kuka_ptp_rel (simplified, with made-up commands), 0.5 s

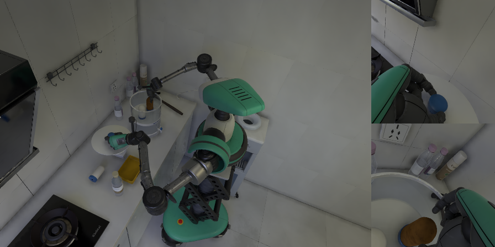R joints 113 53 -119 106 63 -83 108, 518 -288 264, 1 2 -100, 61 -79 -1, 39, tips 15 10 124, 15 83 125, 7 44 74, -10 40 66, -21 39 59. L joints 73 63 -77 127 -159 70 -37, 544 167 346, 63 -52 -58, -63 -77 -1, 18, tips 15 -24 124, 15 -69 125, 6 -45 63, -10 -43 56, -22 -42 51. Torso joints 360. Base. Camera 19 872 1366, 13 -67 -73, -95 -29 11

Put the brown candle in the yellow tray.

R: PTP_REL {A1 -7.24, A2 -15.56, A3 3.34, A4 -24.66, A5 19.93, A6 -19.30, A7 34.87}
R: GRIP(38.7)
L: PTP_REL {A1 0.20, A2 0.05, A3 0.14, A4 0.19, A5 0.24, A6 0.21, A7 -0.11}
L: GRIP(2.3)
SET_torso({t1 -1.6})
